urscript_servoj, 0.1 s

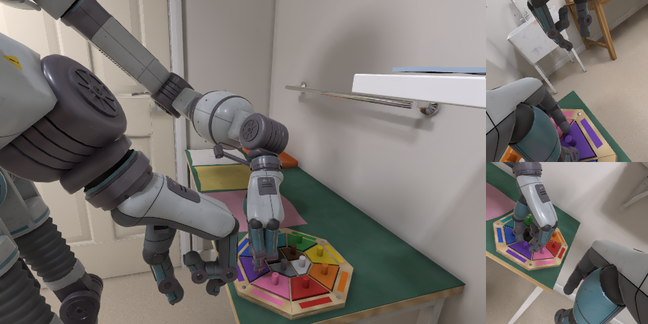R joints -31 82 -11 140 3 -52 81, 332 -342 861, -1 1 -100, 100 -1 -1, 14, tips 22 33 153, 23 82 155, 9 54 93. L joints 55 17 -79 92 70 -54 -34, 469 -205 781, -4 -2 -100, 15 99 -3, 14, tips 21 -34 153, 23 -83 155, 8 -54 93. Torso joints 558. Base. Camera 302 -633 1128, 28 91 -31, 96 -29 3
servoj([-0.5347, 1.4317, -0.1911, 2.4433, 0.0575, -0.9048, 1.4142]) # right
rq_move(224) # right
set_thumb([0.022, 0.033, 0.153]) # right
set_index([0.023, 0.082, 0.155]) # right
set_middle([0.009, 0.054, 0.093]) # right
servoj([0.9534, 0.3000, -1.3832, 1.5986, 1.2204, -0.9488, -0.5985]) # left
rq_move(224) # left
set_thumb([0.021, -0.034, 0.153]) # left
set_index([0.023, -0.083, 0.155]) # left
set_middle([0.008, -0.054, 0.093]) # left
set_torso([0.558])
set_base([0.000, 0.000, 0.0000])

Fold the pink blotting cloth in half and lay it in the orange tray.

servoj([0.9548, 0.3007, -1.3825, 1.6012, 1.2206, -0.9508, -0.5962]) # left
rq_move(223) # left
set_thumb([0.022, -0.034, 0.153]) # left
set_base([0.000, 0.000, 0.0001])
